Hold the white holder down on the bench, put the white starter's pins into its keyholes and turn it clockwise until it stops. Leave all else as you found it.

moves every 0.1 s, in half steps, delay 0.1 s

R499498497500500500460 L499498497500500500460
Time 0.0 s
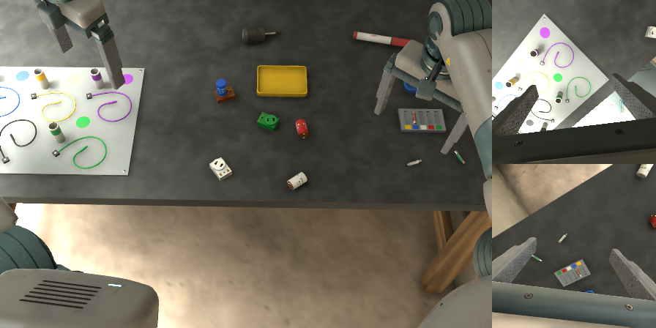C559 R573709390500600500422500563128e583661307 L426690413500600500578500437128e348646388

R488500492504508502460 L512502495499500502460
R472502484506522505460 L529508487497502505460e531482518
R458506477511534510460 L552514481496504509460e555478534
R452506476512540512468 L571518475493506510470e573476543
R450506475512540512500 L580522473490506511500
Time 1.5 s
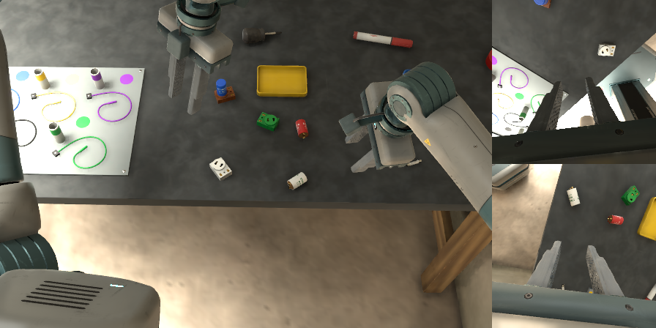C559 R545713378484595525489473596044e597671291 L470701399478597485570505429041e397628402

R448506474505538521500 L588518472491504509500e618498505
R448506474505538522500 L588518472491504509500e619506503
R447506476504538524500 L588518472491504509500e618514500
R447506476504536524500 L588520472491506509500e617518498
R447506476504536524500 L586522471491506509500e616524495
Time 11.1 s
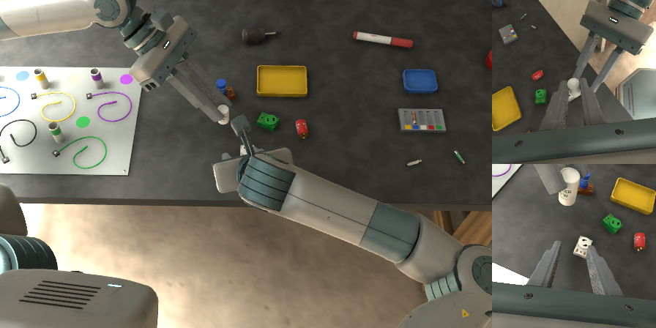C559 R494726387485575564597500523044e579698312 L487702395563570466453500412020e362664402

R513506509504532500500 L534568508498532495500
R510508507506530501500 L527562500500522496500e548522524
R505508503504522500500 L516542495499512497500e527514513
hold
L502504496
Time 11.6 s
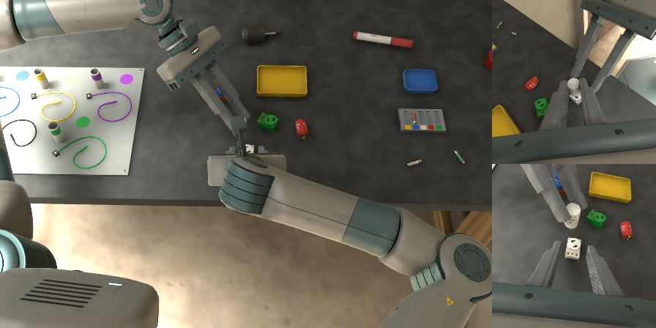C559 R497728389500574568600500500044e573699316 L494715397556567451434500424020e374669409

hold
hold
R501512503
R499524506
R501532507
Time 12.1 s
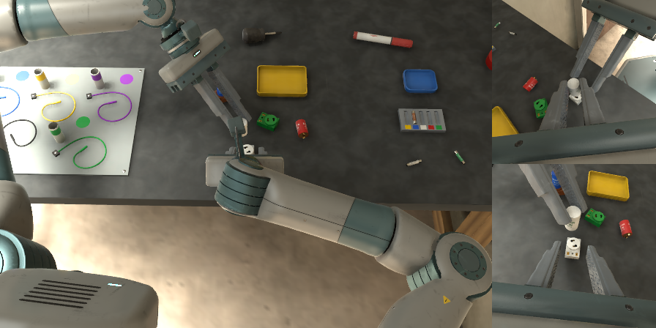C559 R497729389502573568600500498044e573699316 L494716397556567451434500425020e374669409

R501530507
R500526504
R500520504
R500512500
hold
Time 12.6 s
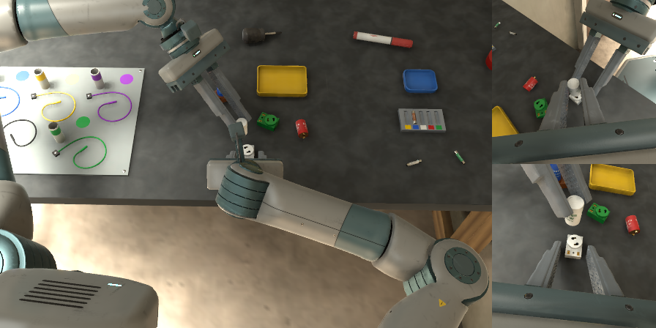C559 R497735391502573568600500498044e572704316 L494716397556567451434500425020e374669409

R501500498
hold
hold
R499498497500500500472
hold
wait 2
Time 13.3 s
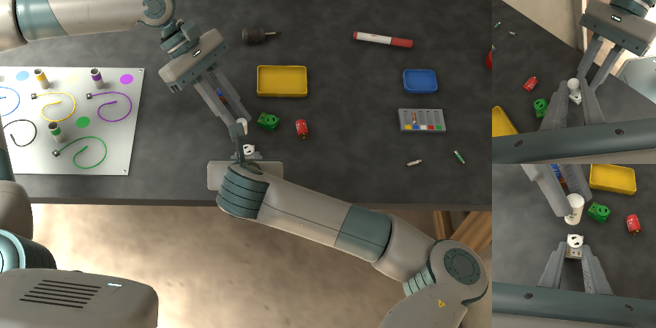C559 R497736391502573568600500498027e572704315 L494716397556567451434500425020e374669409

R501500498 L503506495
R501502498 L507524490502502501500
R501504498 L511538487502504501500
L513544487500506500500
L512540488
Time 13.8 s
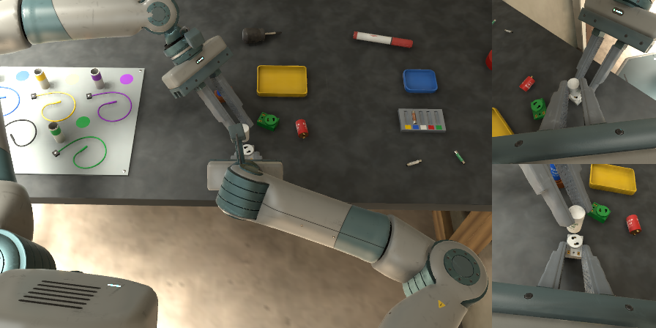C559 R497736391502573568600500498027e572704315 L496720396555567450433500426020e375670410

L509534491500504500500
L504522496
L502512496
hold
hold
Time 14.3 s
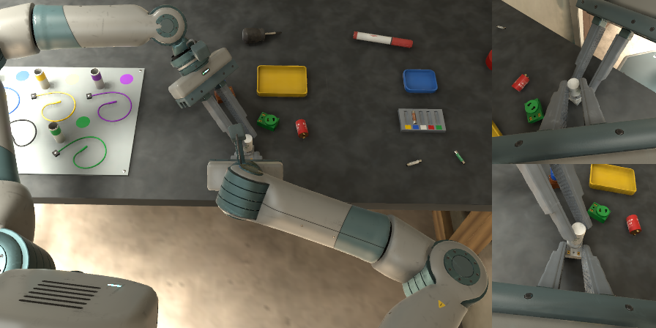C559 R497736391502573568600500498027e572704315 L497726394554567449431500427020e378673411

hold
L500498500
L500500500
L500502500
L501504498
L501506498
L499506497
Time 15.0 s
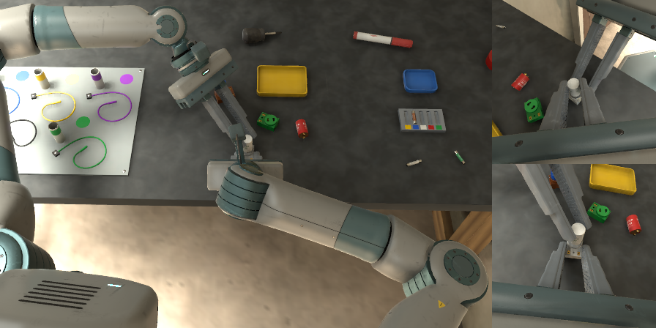C559 R497736391502573568600500498027e572704315 L497727395554567449431500427020e378673411

L499506497e500496500
L501506498
L501502498
hold
hold
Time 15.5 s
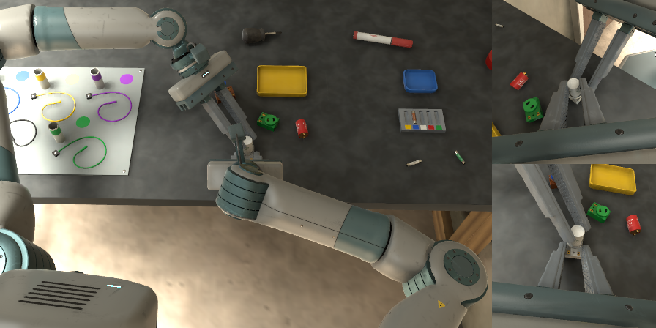C559 R497736391502573568600500498027e572705315 L497728395554567449431500427020e378673411

L501502498500516500500
L501502498500532500500
L501502498500544500500
L501502498502546501500
R502504496500500500500 L501502498502546501500
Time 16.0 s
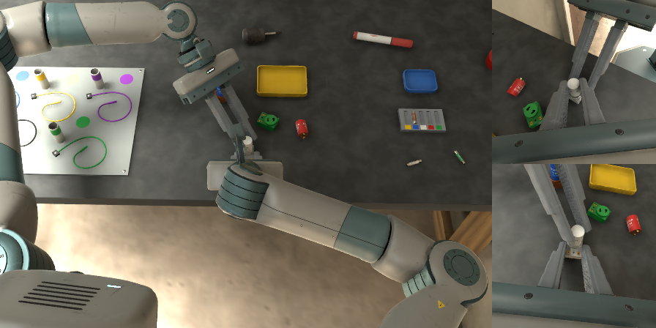C559 R497736392502573568600500498027e572705315 L497728395546567441421500439020e384674413

L501502498500548500500e579504517
L501502498501548498500
L499502497501548498500
L499502497503548499500
L499502497502548501500e590498507
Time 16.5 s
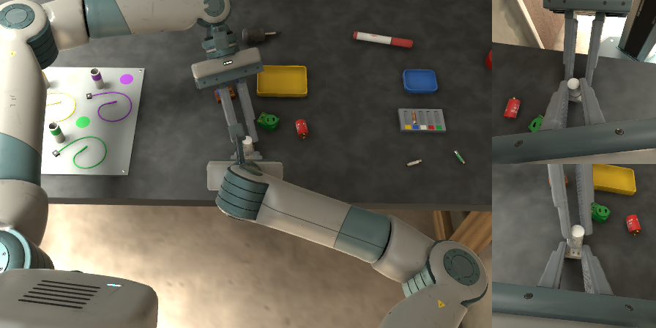C559 R497736392502573568600500498027e572704315 L497728395522567429404500471020e401675416

L499502497502548501500
L499502497500546500500
L499500497500532500500
hold
L499496497
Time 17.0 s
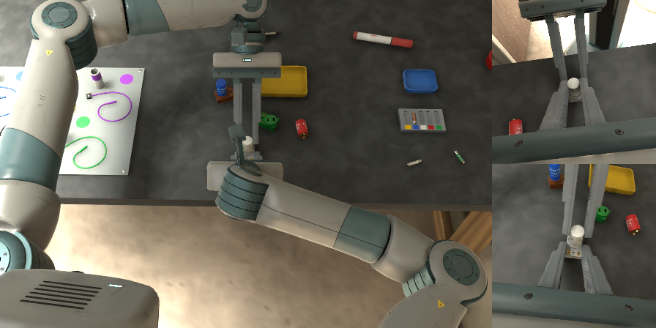C559 R497736392502573569600500497027e572705316 L497728395498567425400500503020e418675417

L499494497
hold
hold
R500504496497500501513 L499494497501502498514
hold
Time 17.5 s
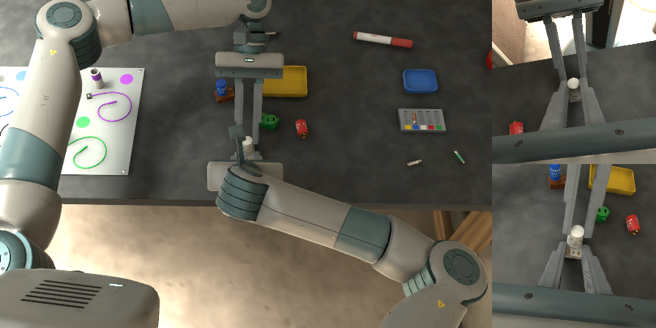C559 R497736392502573569600500497027e572705315 L497728395496567426400500505020e419675417

hold
hold
R500490496 L500488500
R499470488 L502470505
R500444482 L502446514e514474498
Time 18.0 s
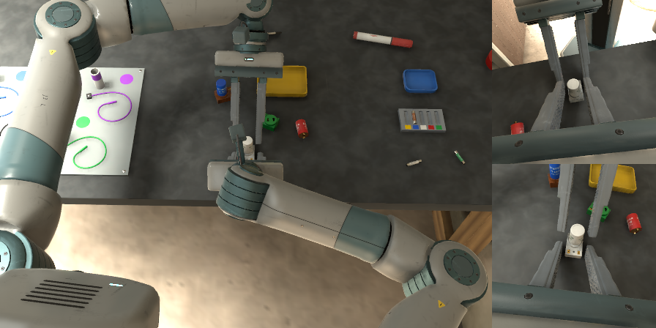C559 R497736391502573568600500497040e572705315 L497727395496567426400501506034e419674417

R501420476 L501422521e515462496
R500412473 L502412523e522456495
R500412473 L502412523
R499432479 L503432517
R499460488 L500460509
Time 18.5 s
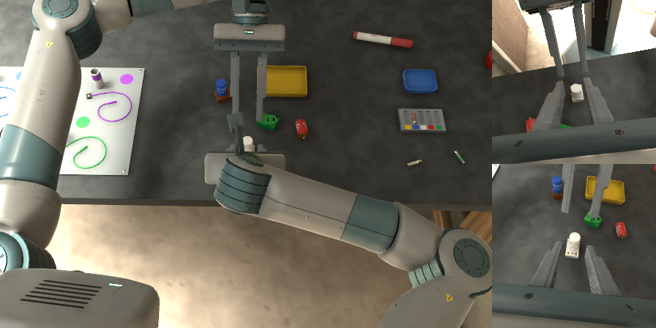C559 R497721387502573568600500497040e573695317 L497712400496567426400501506034e421667416

R499484493
hold
hold
hold
hold
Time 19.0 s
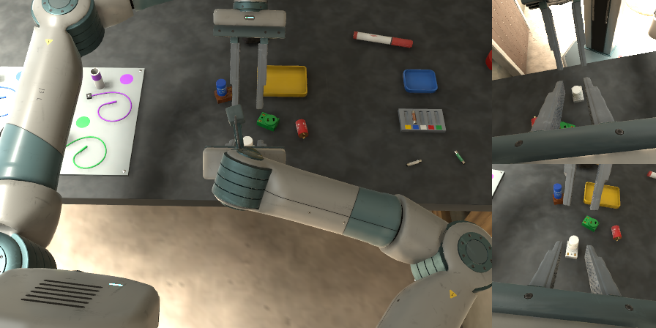C559 R497716386502574568600500497040e573692318 L497707401496567426400501506034e422665416

hold
hold
hold
hold
hold
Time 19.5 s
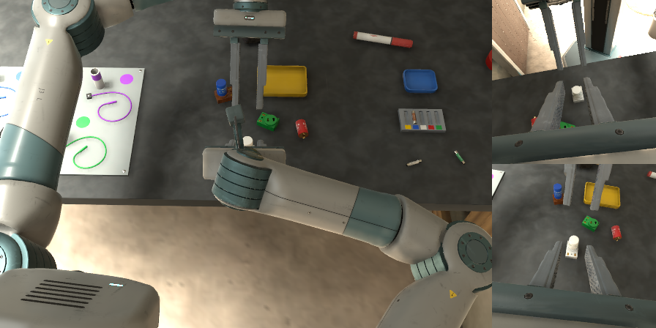C559 R497716386502573568600500497040e573692318 L497707401496567426400501506034e422665416

hold
hold
hold
hold
hold
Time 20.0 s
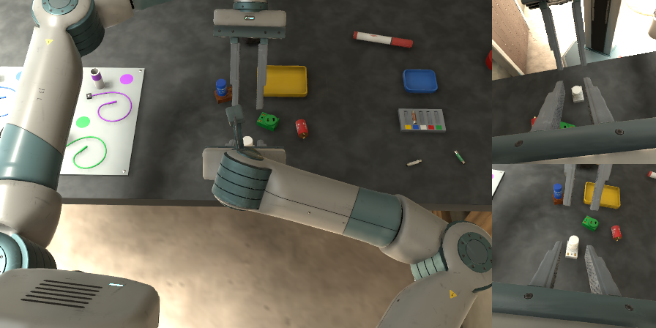C559 R497716386502573568600500497040e573692318 L497707401496567426400501506034e422665416

R501498498
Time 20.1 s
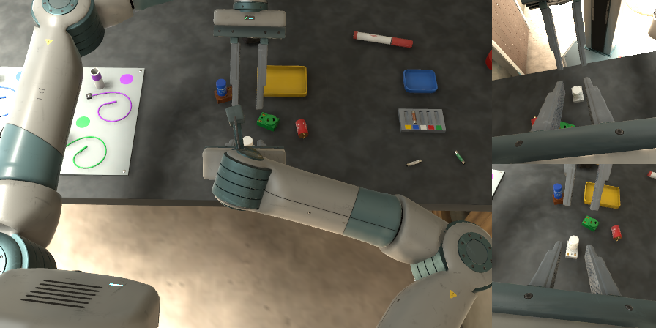C559 R497716386502573568600500497040e573692318 L497707401496567426400501506034e422665416

done
